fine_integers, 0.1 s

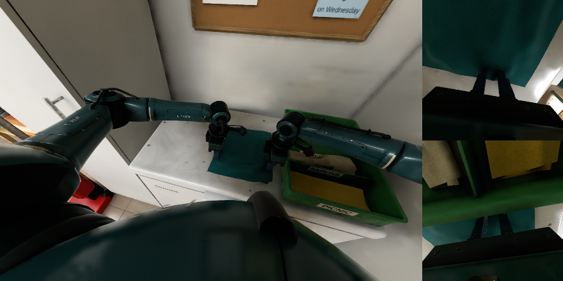R 470 -100 13, 0 0 -100, -100 -5 0, 24. L 455 109 13, 0 -1 -100, -100 -5 0, 25. Base. Camera 102 24 509, 63 20 -75, 31 -95 0
47018,-10000,1328,22730,-21670,89,2426,45456,10926,1333,22730,-21544,85,2469,0,0,0

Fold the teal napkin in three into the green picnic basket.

47389,-10038,927,22735,-21668,103,2220,45754,10960,932,22710,-21534,36,2213,-1,5,0
